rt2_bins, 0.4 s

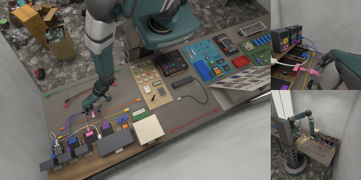R 282 -482 918, 47 -12 -88, -18 -98 4, 4, tips 19 33 107, 19 59 109, 7 45 63. Base. Camera 520 -355 1690, -33 18 -93, 40 92 3

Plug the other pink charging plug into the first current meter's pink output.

0 172 78 135 125 131 142 255 128 128 128 128 128 128 128 128 128 128 128 128
